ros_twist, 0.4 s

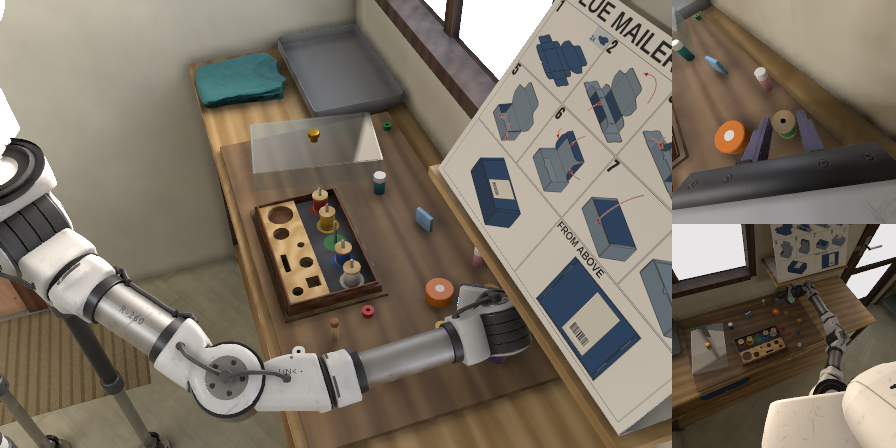R 925 72 51, 15 76 -64, 98 -20 0, 35. Base. Camera 700 -580 877, -3 70 -71, 100 2 -3

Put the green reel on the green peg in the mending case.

twist: {linear: {x: -0.004, y: 0.006, z: 0.013}, angular: {x: 0.00, y: 0.00, z: -0.02}}
gripper: {position: 0.024}
cmd_vel: {linear: {x: 0.000, y: 0.000}, angular: {z: 0.000}}
